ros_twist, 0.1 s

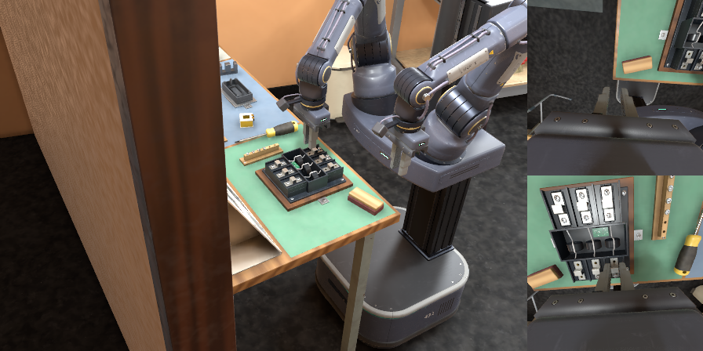R 416 14 950, 0 1 -100, 0 -100 -1, 15. L 341 289 1027, 0 0 -100, -1 -100 0, 20. Base. Camera 1146 1092 1915, -36 -67 -64, -88 48 0

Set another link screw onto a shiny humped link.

right_twist: {linear: {x: 0.148, y: -0.190, z: 0.001}, angular: {x: 0.00, y: 0.00, z: 0.00}}
right_gripper: {position: 0.015}
left_twist: {linear: {x: 0.000, y: 0.000, z: 0.000}, angular: {x: 0.00, y: 0.00, z: 0.00}}
left_gripper: {position: 0.020}
cmd_vel: {linear: {x: 0.000, y: 0.000}, angular: {z: 0.00}}
